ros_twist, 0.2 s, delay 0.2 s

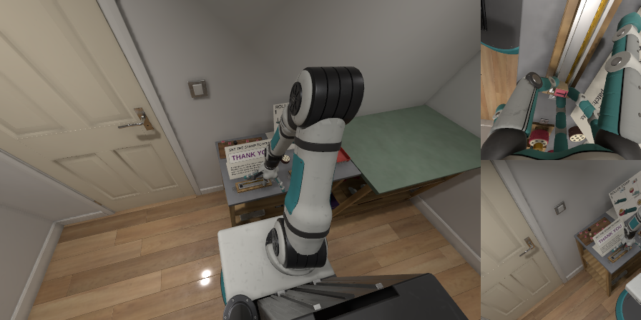R 424 -74 36, 6 0 -100, 83 -56 5, 21, tips 0 -18 146, 109 -35 133, 11 15 146, -11 15 146, -105 -34 135. Base. Camera 14 169 818, 59 -14 -80, -23 -97 0

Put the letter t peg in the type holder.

twist: {linear: {x: 0.000, y: -0.007, z: -0.001}, angular: {x: 0.00, y: 0.00, z: 0.00}}
gripper: {position: 0.019}
thumb: {thumb_x: 0.000, thumb_y: -0.009, thumb_z: 0.005}
index: {index_x: 0.000, index_y: 0.000, index_z: 0.000}
middle: {middle_x: 0.006, middle_y: 0.009, middle_z: 0.002}
ring: {ring_x: -0.002, ring_y: 0.005, ring_z: 0.001}
little: {little_x: 0.000, little_y: 0.000, little_z: 0.000}
cmd_vel: {linear: {x: 0.000, y: 0.000}, angular: {z: 0.00}}
